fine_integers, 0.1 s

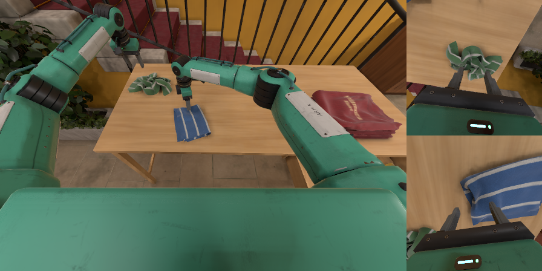R 679 90 881, 0 0 -100, -97 -24 0, 72. L 803 346 1024, 21 0 -98, 0 100 0, 50. Base. Head 0 57. Camera 127 2 1416, 54 0 -84, 0 -100 0
67891,9003,88066,24658,-19394,4,7186,80279,34628,102358,0,29325,-65,5029,0,0,0,15,10010

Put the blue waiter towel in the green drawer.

67826,9008,87452,24689,-19244,-106,7186,80293,34624,102347,-1,29325,-66,5029,0,1,2,17,9993
